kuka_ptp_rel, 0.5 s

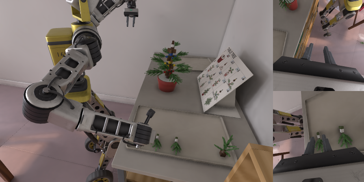R joints 98 119 -128 106 123 -63 91, 213 -412 831, 20 63 -75, 87 -46 -16, 25. L joints 126 8 116 67 -134 -111 5, 396 431 1109, -20 -46 -87, -92 40 1, 36. Torso joints 403. Base. Camera 58 -858 1376, 24 79 -56, 96 -29 1

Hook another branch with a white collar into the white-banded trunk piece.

R: PTP_REL {A1 0.82, A2 -1.73, A3 -5.86, A4 1.41, A5 0.01, A6 7.30, A7 1.04}
